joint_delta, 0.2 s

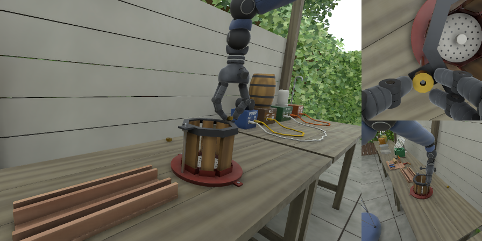R joints 16 120 -35 114 -64 20 81, 431 -764 187, 0 0 -100, 91 41 0, 24, tips 0 -24 176, 15 25 177, -15 21 178. Torso joints 642. Base. Camera 409 -43 297, 27 -94 -20, -96 -29 6

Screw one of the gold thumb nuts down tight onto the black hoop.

R476514503502522505277501t500501499i500499500m500502500 B500500500
